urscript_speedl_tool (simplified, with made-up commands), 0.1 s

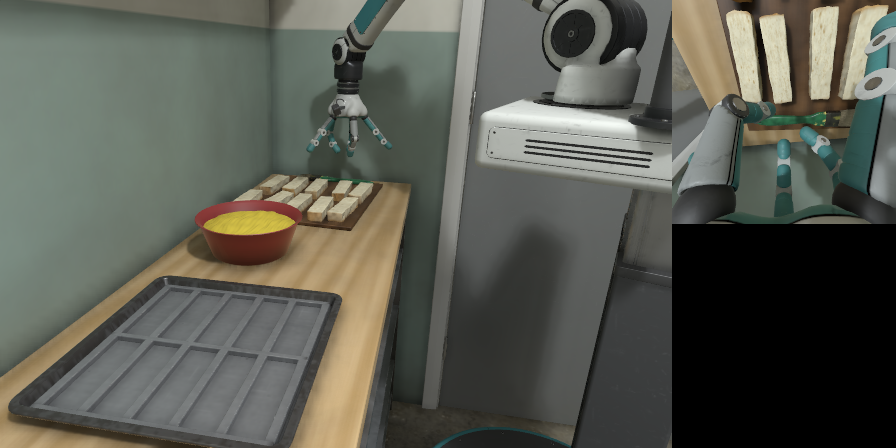R 34 264 1323, 0 100 0, -31 0 95, 43, tips 0 -30 146, 113 -37 129, 17 24 146, -17 23 146, -110 -36 132. Base. Camera 1205, 1 34 94, 100 -2 0

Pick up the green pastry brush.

speedl(in_tool([-0.007, 0.069, 0.026, -0.03, 0.01, 0.68]), a=5)
rq_move(187)
set_thumb([0.000, 0.000, 0.000])
set_index([0.000, 0.000, 0.000])
set_middle([0.000, 0.000, 0.000])
set_ring([0.000, 0.000, 0.000])
set_little([0.000, 0.000, 0.000])
set_base([0.000, 0.000, 0.00])
